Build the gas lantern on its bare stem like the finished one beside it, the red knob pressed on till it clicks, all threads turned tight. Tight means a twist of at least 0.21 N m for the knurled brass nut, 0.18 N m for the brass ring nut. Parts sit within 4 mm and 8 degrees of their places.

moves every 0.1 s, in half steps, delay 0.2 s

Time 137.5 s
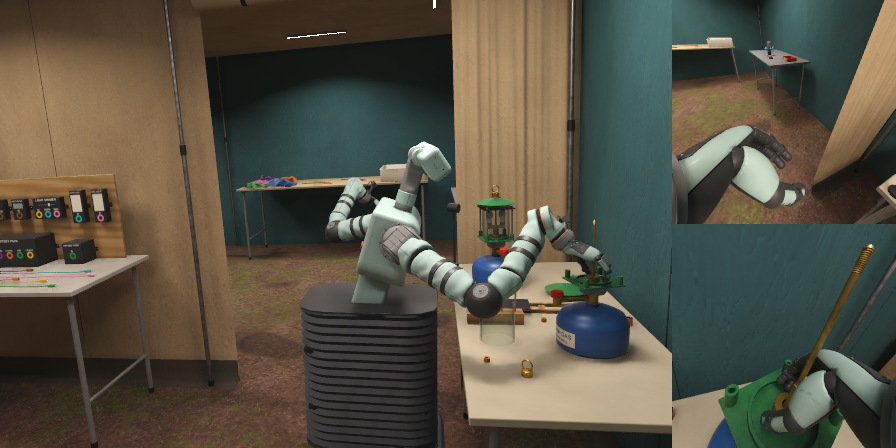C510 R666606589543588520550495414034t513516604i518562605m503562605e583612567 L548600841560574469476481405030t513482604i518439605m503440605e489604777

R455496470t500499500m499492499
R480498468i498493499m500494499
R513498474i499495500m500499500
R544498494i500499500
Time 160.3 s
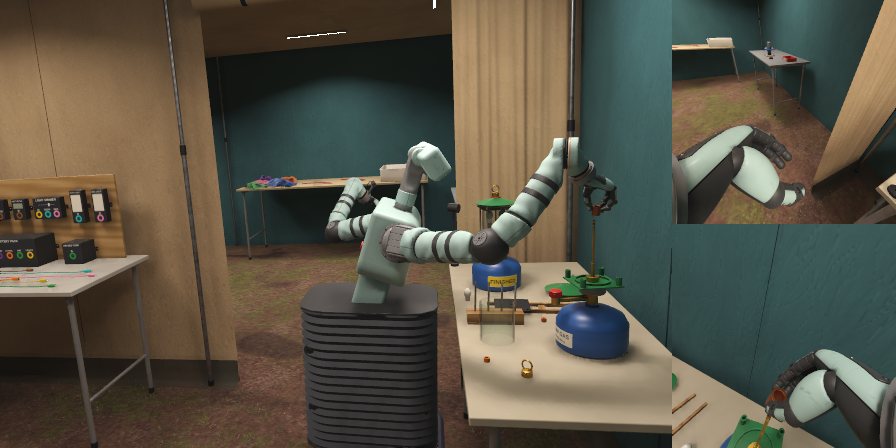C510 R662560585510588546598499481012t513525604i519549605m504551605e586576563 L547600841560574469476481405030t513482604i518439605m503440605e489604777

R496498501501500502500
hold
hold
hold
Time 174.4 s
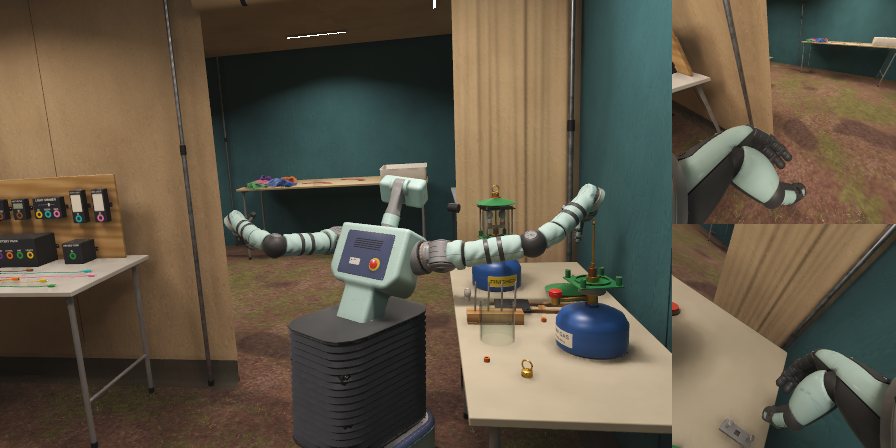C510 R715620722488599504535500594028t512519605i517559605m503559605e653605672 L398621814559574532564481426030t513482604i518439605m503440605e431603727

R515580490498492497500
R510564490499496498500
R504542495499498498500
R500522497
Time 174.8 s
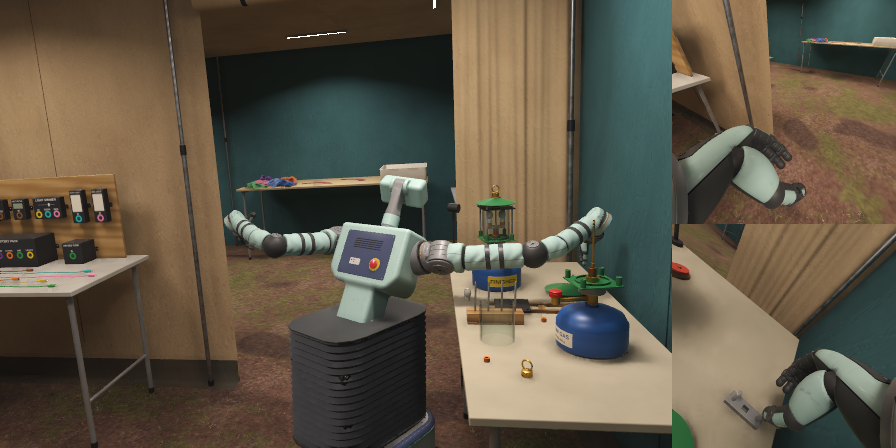C510 R719638720491600503530500595028t512519605i517559605m503559605e653613671 L398621814559574532564481426030t513482604i518439605m503440605e431603727

R497508500
R497502500
hold
hold
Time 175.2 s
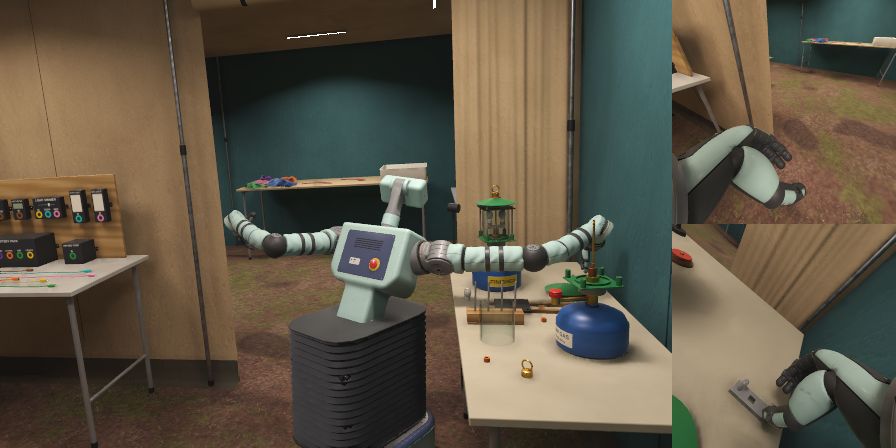C510 R720642719491600503529500596028t512519605i517559605m503559605e653615670 L398621814559574532564481426030t513482604i518439605m503440605e431603727

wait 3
R496496501
hold
hold
R499504498
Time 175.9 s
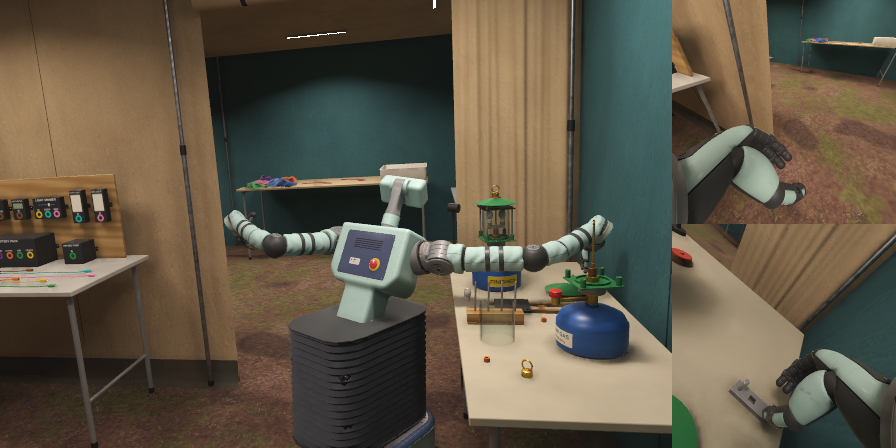C510 R720642720491600502529500596028t512519605i517559605m503559605e653615670 L398621814559574532564481426030t513482604i518439605m503440605e431603727

R499514498
R499524498
R499532498
R499532498
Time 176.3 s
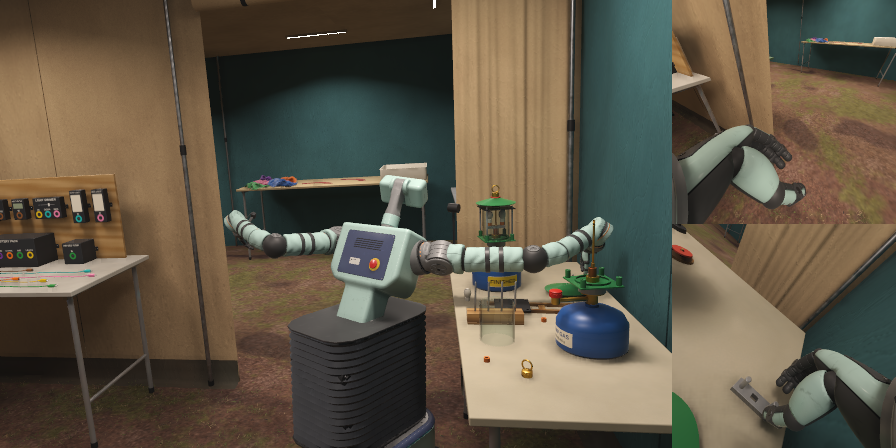C510 R720646719491600503529500596028t512519605i517559605m503559605e653616670 L398621814559574532564481426030t513482604i518439605m503440605e431603727

R497526500502502499500
R497518500
R499508498499500498500
R499502498
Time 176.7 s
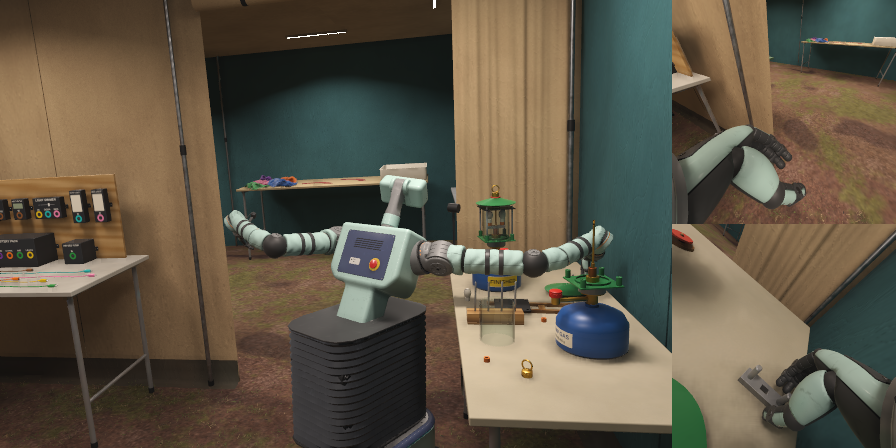C510 R720653719491600503530499595028t512519605i517559605m503559605e652619668 L398621814559574532564481426030t513482604i518439605m503440605e431603727

hold
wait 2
R498496501
Re502522513
Re503538518
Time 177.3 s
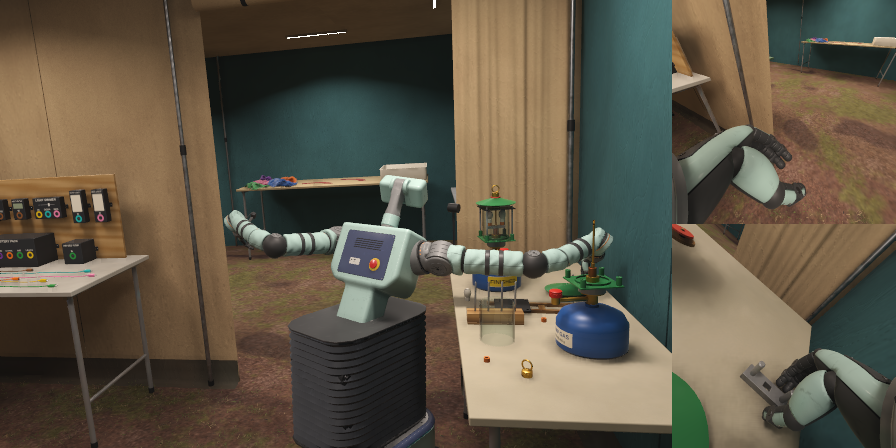C510 R720653719492600503530500595028t512519605i517559605m503559605e652619669 L398621814559574532564481426030t513482604i518439605m503440605e431603727

Re502538520
Re503536525
Re502534528
Re502526523
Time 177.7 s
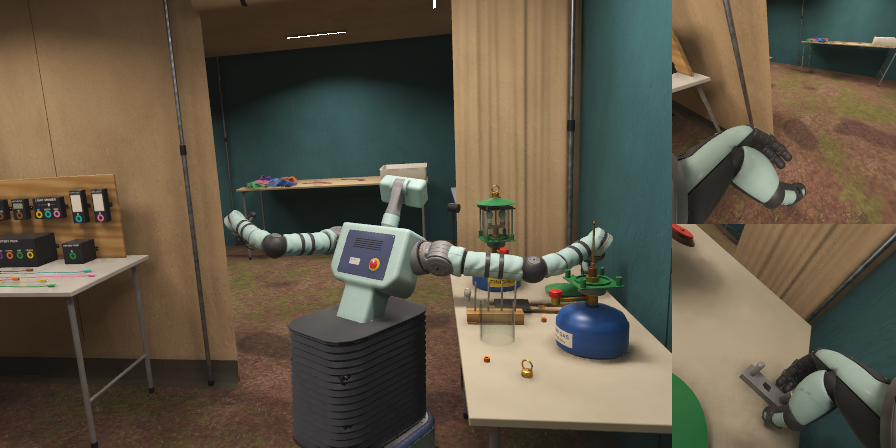C510 R720653719492600503530500595028t512519605i517559605m503559605e653627672 L398621814559574532564481426030t513482604i518439605m503440605e431603727

hold
hold
R496496498
hold
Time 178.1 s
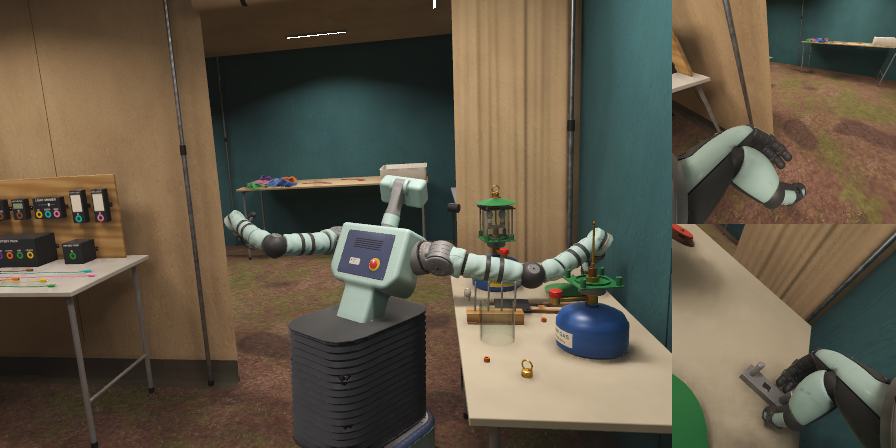C510 R720653719492600503530500595028t512519605i517559605m503559605e653631675 L398621814559574532564481426030t513482604i518439605m503440605e431603727

Rt500504500i501499500m500499500
Rt500508500i501496500m500495500
hold
Rt500506500i500496500m500495500
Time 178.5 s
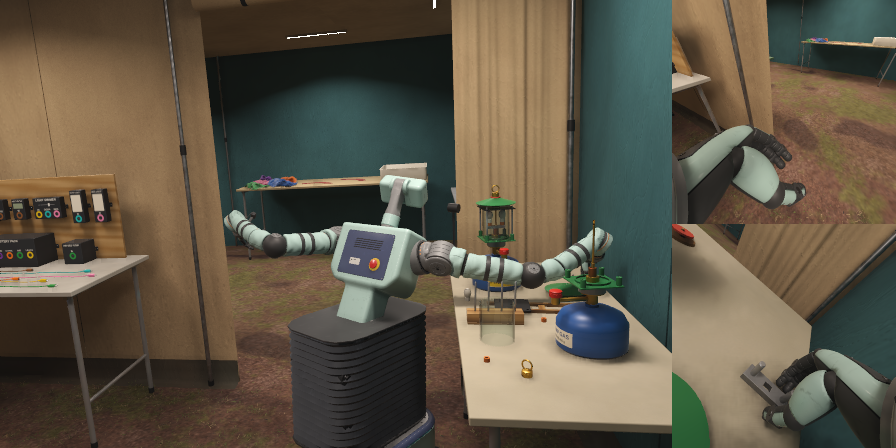C510 R720653719492600503530500595026t513521605i518559605m503559605e653631675 L398621814559574532564481426030t513482604i518439605m503440605e431603727

Rt500506500i500496500m500495500
Rt500501499i500496500m501500500
Rt500503499i500499500m500499500
Rt501509497i499497499m500498499
